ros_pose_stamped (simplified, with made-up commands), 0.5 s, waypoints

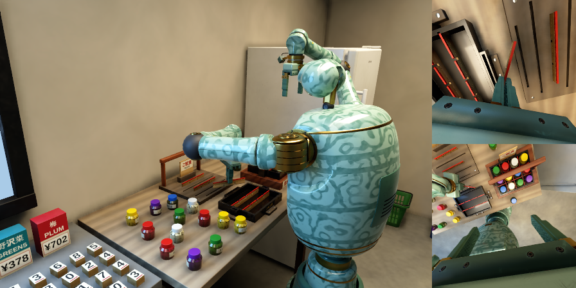R 332 -170 451, 0 0 -100, 0 -100 0, 110. L 468 69 72, 0 1 -100, 93 -37 0, 3. Base. Camera -373 994 642, 67 -67 -31, -70 -71 1
right_pose: {position: {x: 0.3324, y: -0.1696, z: 0.4514}, orientation: {x: -1.000, y: 0.000, z: 0.001, w: 0.000}}
right_gripper: {position: 0.1100}
left_pose: {position: {x: 0.4680, y: 0.0689, z: 0.0720}, orientation: {x: -0.827, y: -0.562, z: -0.003, w: 0.001}}
left_gripper: {position: 0.0032}
base: {forward: 0.0000, left: 0.0000, turn_left: 0.000}

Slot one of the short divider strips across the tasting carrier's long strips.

left_pose: {position: {x: 0.3831, y: 0.0289, z: 0.0719}, orientation: {x: -0.954, y: -0.300, z: -0.002, w: 0.001}}
left_gripper: {position: 0.0002}
base: {forward: 0.0003, left: 0.0000, turn_left: 0.000}
